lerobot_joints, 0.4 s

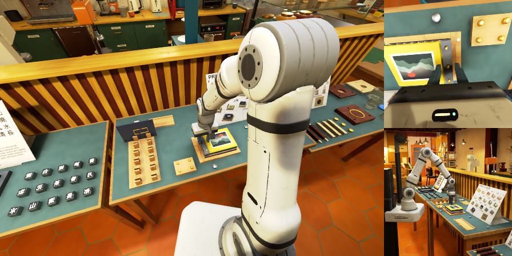R joints -24 21 124 0 36 -2, 444 173 64, -1 0 -100, -44 90 0, 34. Torso joints 466. Base. Head 9 49. Camera 1 163 667, 65 10 -75, 16 -99 0
{"j1.pos": -24.3, "j2.pos": 21.0, "j3.pos": 123.8, "j4.pos": -0.1, "j5.pos": 35.7, "j6.pos": -1.6, "grip.pos": 31, "t1.pos": 466.4, "forward.pos": 0.0, "left.pos": 0.0, "turn_left.pos": 0.0, "pan.pos": 9.0, "tilt.pos": 49.0}

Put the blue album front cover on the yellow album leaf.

{"j1.pos": -21.3, "j2.pos": 21.4, "j3.pos": 118.2, "j4.pos": 19.9, "j5.pos": 43.7, "j6.pos": -4.6, "grip.pos": 24, "t1.pos": 466.4, "forward.pos": 0.0, "left.pos": 0.0, "turn_left.pos": 0.0, "pan.pos": 8.9, "tilt.pos": 49.0}
